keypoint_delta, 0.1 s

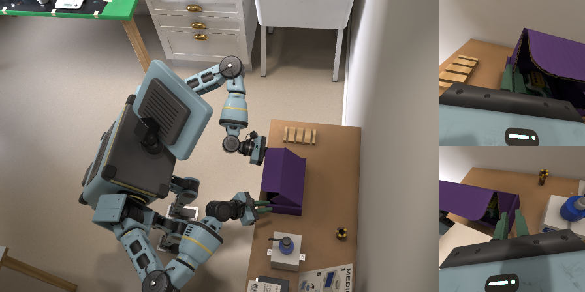R -15 1446 529, 78 57 25, 32 -3 -95, 16. L 54 1503 764, 96 24 -18, -18 1 -98, 2. Base. Camera 1615, -11 87 48, 99 13 0

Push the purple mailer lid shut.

R533473485467520524478520529 L501500500501504505499504496 B500500500
